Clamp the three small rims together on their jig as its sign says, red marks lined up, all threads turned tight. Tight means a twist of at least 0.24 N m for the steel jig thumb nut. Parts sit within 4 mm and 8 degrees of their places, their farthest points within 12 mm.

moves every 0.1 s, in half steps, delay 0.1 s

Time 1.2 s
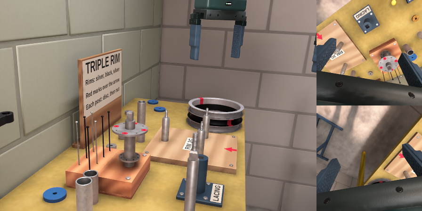C516 R622534467500600500414500449110e691491496 L534523425500600500414500449110e563484359

hold
B502499503
B509498509
B518496518
B528493528
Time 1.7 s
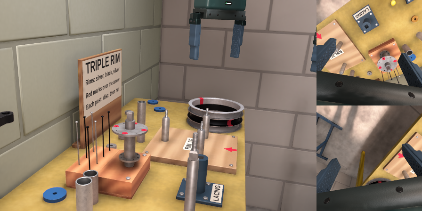C516 R621534468500600500415500448110e690491497 L533522425500600500415500447110e563484359

B537491537
B544490545
B551489552
B557488558
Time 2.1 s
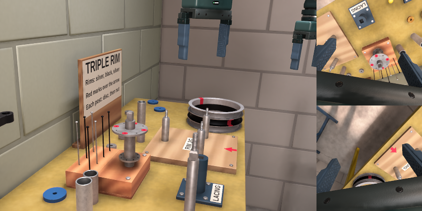C516 R608534477500600500421500438110e675491513 L525522424500600500422500438110e563484362

B562487563
B566487566
B569486569
B570486570
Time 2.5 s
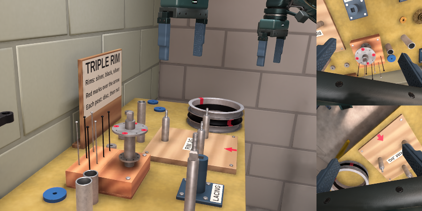C516 R584534489500600500434500425110e645491535 L513522421500600500435500424110e562484367

B569487571
B568487569
B565487567
B561487562
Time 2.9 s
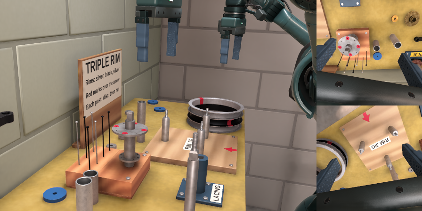C516 R556534496500600500451500413110e606491554 L500523415500600500452500412110e559484372

B556488557
B551489551
B544491545
B536492537
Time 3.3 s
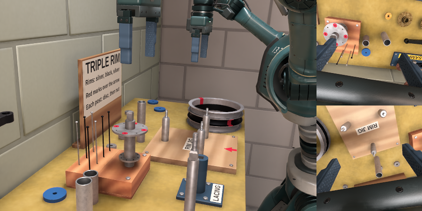C516 R530535497500600500468500405110e564491564 L490523408500600500468500405110e556484376

B526494527
B517495518
B508498509
hold
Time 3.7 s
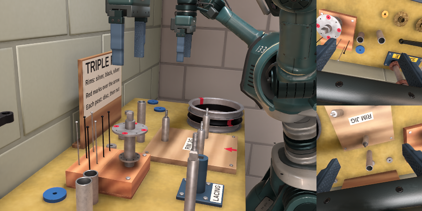C516 R522535497500600500473500404110e552491565 L487523405500600500474500403110e555484378

hold
hold
hold
hold
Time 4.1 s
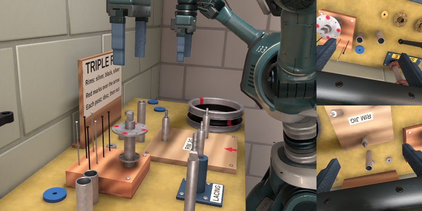C516 R523535496500600500473500404110e552491565 L488523405500600500474500403110e555484377

hold
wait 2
L500500498
L499502494498502504500
L498504488495506505500
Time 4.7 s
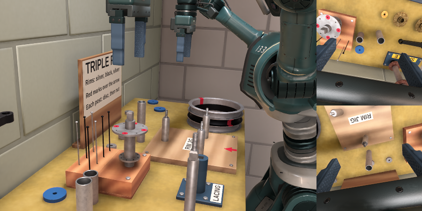C516 R523535496500600500473500404110e552491565 L488523404499600499473499404110e555484377

L496504481493510507500e511500495
L493506475491512509500e515498494
L494508471486514512500e519500490
L492508465484518514500e522504487
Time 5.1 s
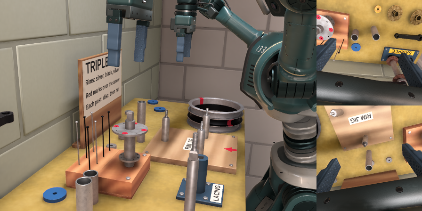C516 R523534496500600500473500404110e552491565 L487524400493600494467492406110e557484376

L491508461482522516500e526506485
L489508458480526518500e528508483
L489508456478528517500e531510482
L488508454474532517500e532512482
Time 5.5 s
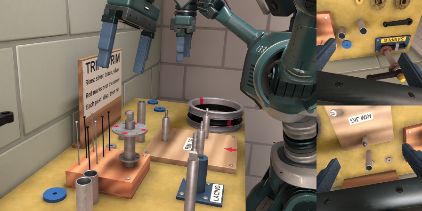C516 R523535496500600500473500404110e552491565 L484526391477596481452472417110e564486372

L488506454469538518500e535514480
L487506458466542518500e537518478
L486504464464546518500e537522478
L483504472460550517500e537526476
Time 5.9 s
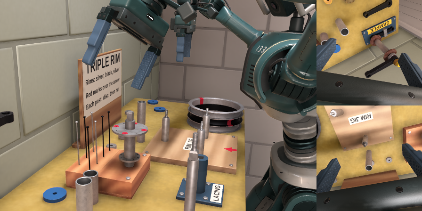C516 R523535496500600500473500404110e552491565 L481527382457585469435448445110e572490367

L482500482455554519500e537528476
L483500494451558518500e535532476
L485498510449562518500e535538476
L484494528445566517500e531542478
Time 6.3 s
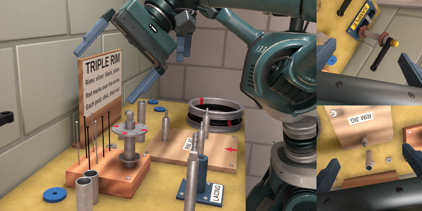C516 R523534496500600500473500404110e552491565 L478527380436568465430429489110e577495364

L485492542447564522500e527546477
L480500550473552525500e515556476
L466512546515532526500e499566474
L450520542549520524500e483576476
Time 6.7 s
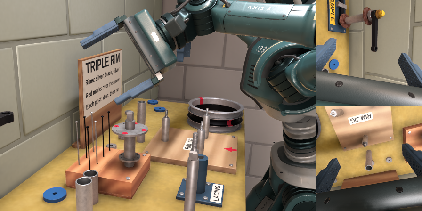C516 R523534496500600500473500404110e552491565 L472527391413546484452419533110e582509357

L441520549564516522500e470574480
L444512564566518520500e459572487
L448504578564522518500e453568492
L450494591562528518500e446556499
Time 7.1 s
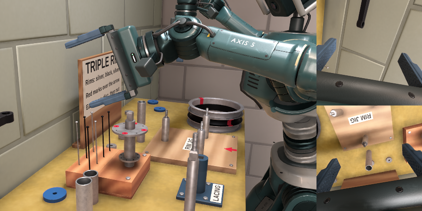C516 R523534496500600500473500404110e552491565 L460529405407532517467406497110e574524354

L453480599552532521500e441544503
L462448598526538537500e441532507
L477414590492542564500e448522510
L500402585468542581500
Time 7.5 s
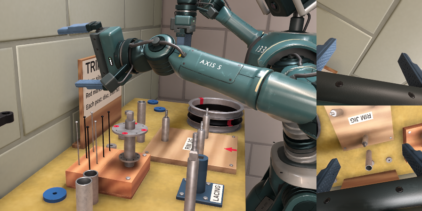C516 R522535496500600500473500404110e552491565 L452519425412501547491401485110e562531356

L523414588455542585500
L541434594449542582500
Re500500500 L555462596446544578500e462494513
L563490593442546573500e464488514
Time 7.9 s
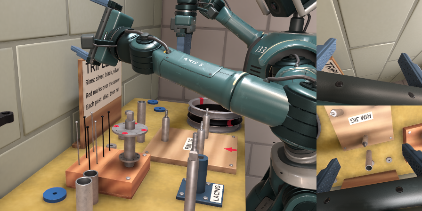C516 R523534496500600500473500404110e552491565 L458505442434477571542410510110e555533358

L577514594432552578500e464482518
L573546580431550570500e468480518
L562568554434546558500e472478517
L554580533433544554500e474472517
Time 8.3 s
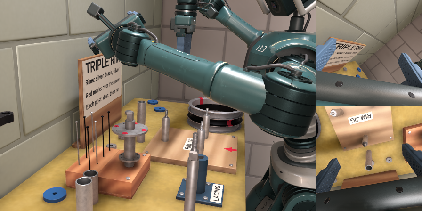C516 R523535496500600500473500404110e552491565 L472511459472493596585452521110e548530361

L545590512430542548500e478470515
L535596490431540540500e478474515
L524596471431536534500e482474514
L514590451432532528500e486466514
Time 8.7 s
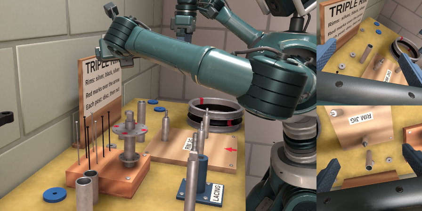C516 R523534496500600500473500404110e552491565 L481532459497543590600495506110e542523365

L506578436433528524500
L499564425433526518500
L496552417436522514500e490470513
L493538412442516511500e497468510
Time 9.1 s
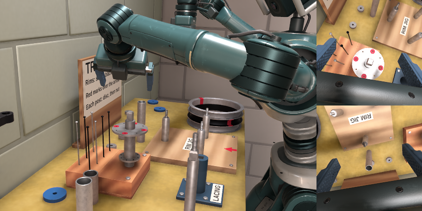C516 R523534496500600500473500404110e552491565 L481547444502580560599508486110e540517367

L493526412447512507500e501470508
L493516414449510506500e499474510
L494506421455508504500e499478508
L495500427462506501500e501480506
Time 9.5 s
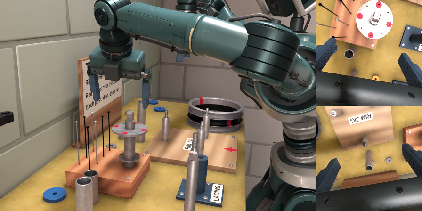C516 R523534496500600500473500404110e552491565 L479550425500596527597506477110e541511369

L498496435466502500500
L499492447472502500500
L499492458478500501500
L500494468482500500500
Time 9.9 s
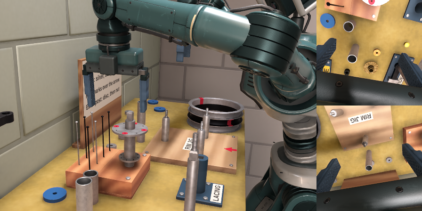C516 R523535496500600500473500404110e552491565 L478549414500600507597502475110e541509370

L500496480488500499500
L499496492
L500498498
L500500500
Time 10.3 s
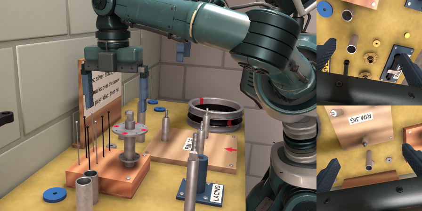C516 R523535496500600500473500404110e552491565 L478548411500600500597500475110e541508370

hold
hold
R511522524500506500460 L500500500
R522544549500514500460
R530562570500520500460
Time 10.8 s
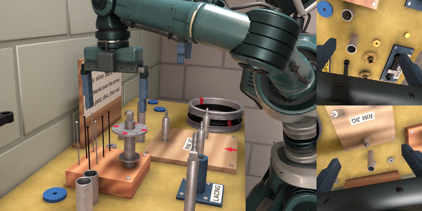C516 R525539501500600500469500405098e553493571 L478548410500600500597500475110e541508370

R533568577500522500460
R536572579500524500460e538528581
R536574579500524500468e545528578
R536574581500524500500e547534576
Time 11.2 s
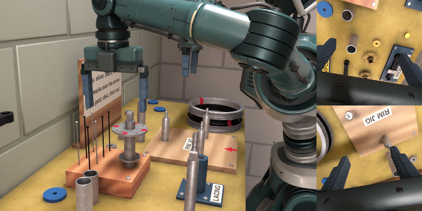C516 R532554518500600500453500412062e561499588 L478548410500600500597500475110e541508370

R536572581500524500500e551540573
R536572581500524498500e556542569
R536572581500524498500e561544564
R536572581502524500500
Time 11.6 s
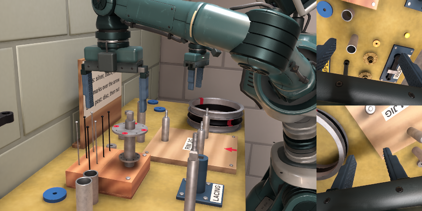C516 R540570535500600499438500421048e573508603 L478548411500600500597500475110e541508370

R536572579502522500500
R532564570500520500500
R525552560500518500500
R516530534
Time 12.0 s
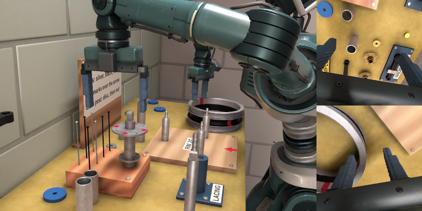C516 R547583550500600499427499432048e588518613 L478548411500600500597500475110e541508370

hold
R500500500
hold
R498502502
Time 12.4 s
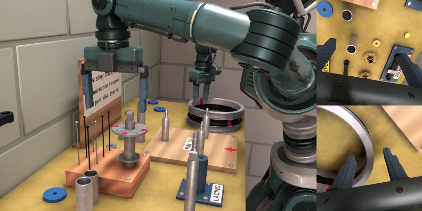C516 R547584551500600500426500432048e589519614 L478548410500600500597500475110e541508370

R498518502
R500538500
R500548500e488512497
R500548500
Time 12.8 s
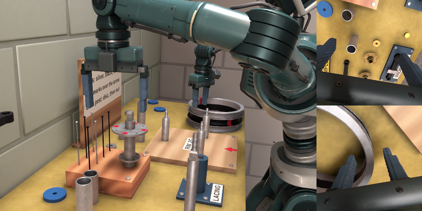C516 R547590552500600500426500432048e588521614 L478548411500600500597500475110e541508370

R500542500
R502538500
R500524500
R500508500
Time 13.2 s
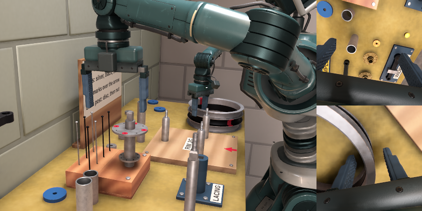C516 R547599552500600500426500432048e586524614 L478548411500600500597500475110e541508370

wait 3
R500500500500500500460
R500500500500500500460
R500500500500500500460
hold
hold
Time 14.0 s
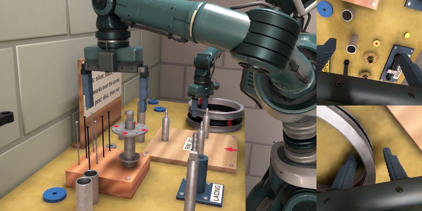C516 R547599552500600500426500432048e586524614 L478548411500600500597500475110e541508370

hold
R500500500500500500462
hold
hold
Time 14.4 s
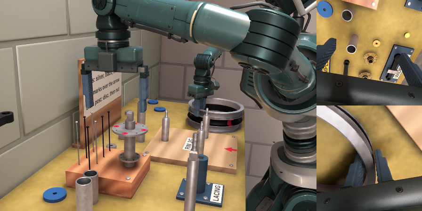C516 R547599552500600500426500432015e586524614 L478548411500600500597500475110e541508370

hold
R500496500
R500482500
R500464500
R500452500
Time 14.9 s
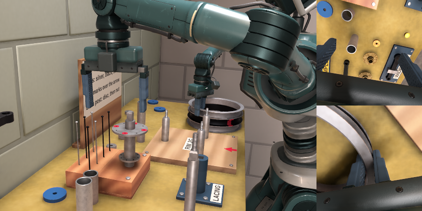C516 R547597552499600499426499432015e587524614 L478548411500600500597500475110e541508370

R500448500
R500466500
R502486500
hold
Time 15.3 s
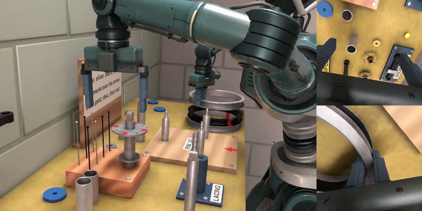C516 R547588552499600499426499432015e589521614 L478548411500600500597500475110e541508370

R500500500502500498500
hold
hold
R488470499500508498500
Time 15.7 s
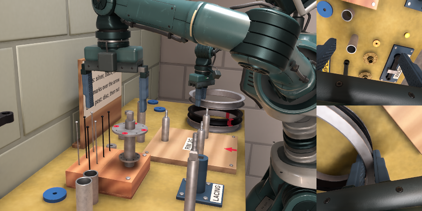C516 R547588552500600500426500432015e589521614 L478548411500600500597500475110e541508370

R472442497500520498500
R446438495502536498500e470462482
R428450493502548498500e455464474
R422466494500554500500e453474472
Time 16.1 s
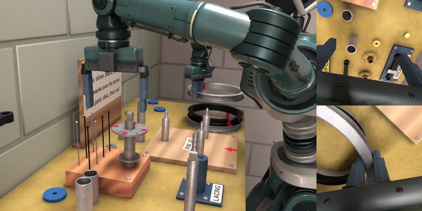C516 R539578551501600500415501448015e583514610 L478548411500600500597500475110e541508370

R426478499500556500500e459480475
R433486502502556500500e463482475
R439490500502556500500
R448492500500556500500
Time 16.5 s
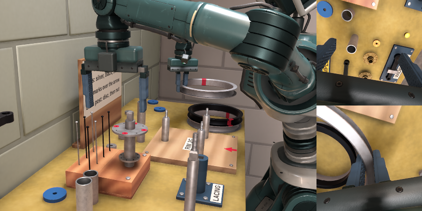C516 R526574551501600500402501482015e576511606 L478548411500600500597500475110e541508370

R456494499500556498500
R468492498500556498500
R478492495500556500500
R489492493500556500500e495486491
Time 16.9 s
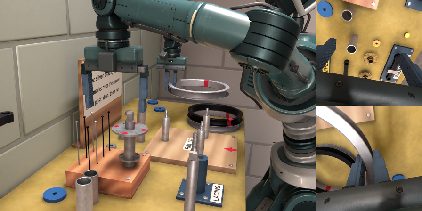C516 R516573550501600500403501524015e570510602 L478548411500600500597500475110e541508370

R497494490500556500500e497484492
R508492485498556498500e501484494
R517492478498556498500
R526492473498556498500
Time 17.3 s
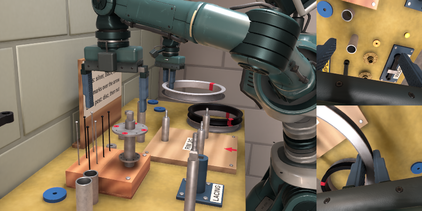C516 R515571548501600500425501566015e569506600 L478548411500600500597500475110e541508370

R534492468498556498500
R541494463498556498500
R543496459500556500500
R546500451498556500500e500474486
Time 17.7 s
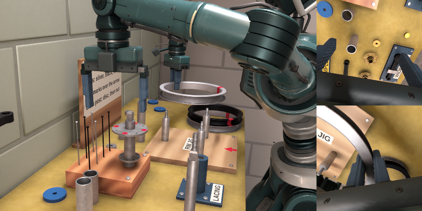C516 R523570541501600499458501591015e570502598 L478548411500600500597500475110e541508370

R547504447498556498500e496472481
R540518453498548498500
R531528462498536500500
R517520476498520500500
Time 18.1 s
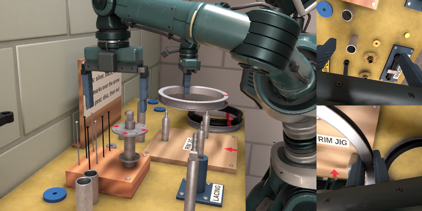C516 R532573531500600500495500600015e568498594 L478548410500600500597500475110e541508370

hold
R502500498
hold
R500502500498502500500
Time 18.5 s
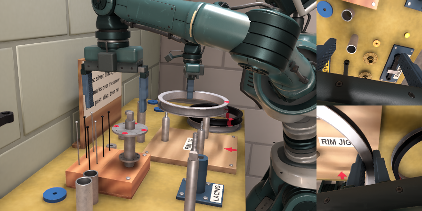C516 R534575529501600499500501600015e567498593 L478548411500600500597500475110e541508370

R500522500
R500544500498500502500
R500550500
R500544500
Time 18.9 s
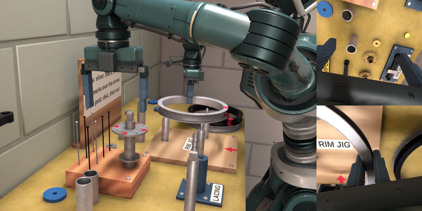C516 R534581529500600499501501600015e566500593 L478548411500600500597500475110e541508370

R500542500
R500544500498500500500
R500552500e481520490
R500558498
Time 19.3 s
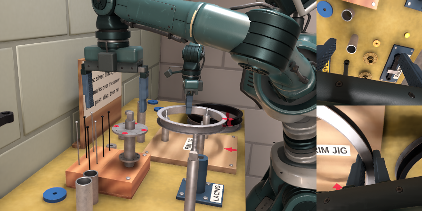C516 R534591529500600499501501600015e562505593 L478548411500600500597500475110e541508370

R500560498
R500558500
R500550500
R500538500
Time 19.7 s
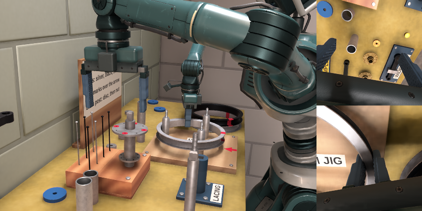C516 R534603529500600499501501600015e558510591 L478548411500600500597500475110e541508370

R500526500
R500518500
hold
hold
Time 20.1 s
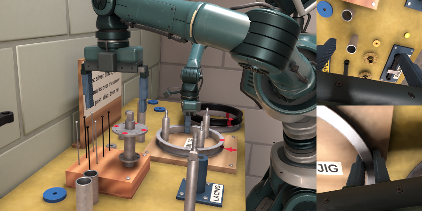C516 R533608529500600499501501600015e555514590 L478548411500600500597500475110e541508370

hold
R500502498500502500533
hold
hold
R500496502498498500500
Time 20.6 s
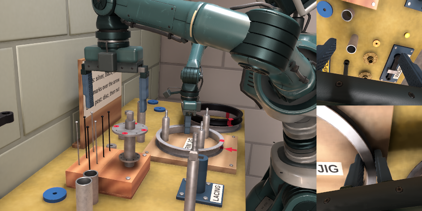C516 R533609528500600499502501600029e555514590 L478548410500600500597500475110e541508370

R502468502500486500500
R501438504500472500500
R503422523500452500500
R508426545500436500500e561466544
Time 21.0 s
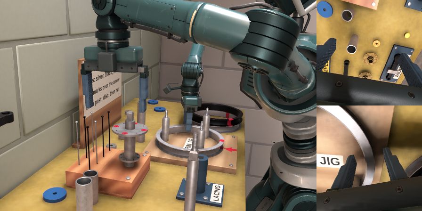C516 R534600529500600499487501599048e560509593 L478548410500600500597500475110e541508370

R511448570500426500500e572484553
R513472586500420500500e579504560
R514492596502418500500
R516502601502418500500
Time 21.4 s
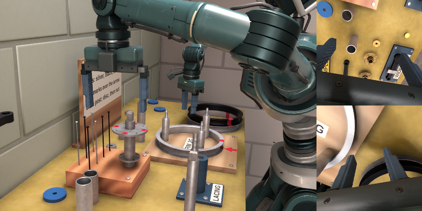C516 R536590545500600499438501578048e577509606 L478548411500600500597500475110e541508370

R518506601502418500500
R516506601502420500500e589550545
R515508591502428500500
R513508576502440498500
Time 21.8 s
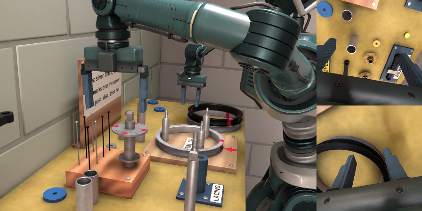C516 R539591566500600499405500531048e596518615 L478548411500600500597500475110e541508370

R507504543502464498500
R500500514500486500500
hold
hold
